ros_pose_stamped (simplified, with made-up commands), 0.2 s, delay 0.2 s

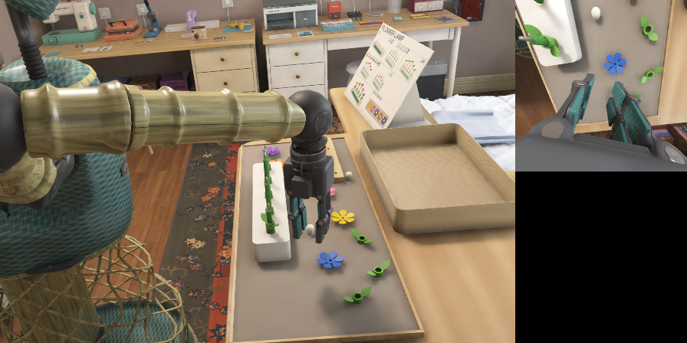R 670 -374 131, 0 0 -100, 91 -42 0, 32. Base. Camera 616 -1110 673, -4 87 -49, 100 0 -9
pose: {position: {x: 0.6704, y: -0.3738, z: 0.1309}, orientation: {x: 0.842, y: 0.540, z: -0.002, w: 0.001}}
gripper: {position: 0.0323}
base: {forward: 0.0000, left: 0.0000, turn_left: 0.000}

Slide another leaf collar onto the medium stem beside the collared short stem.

pose: {position: {x: 0.7032, y: -0.4099, z: 0.1086}, orientation: {x: 0.911, y: 0.413, z: 0.000, w: -0.001}}
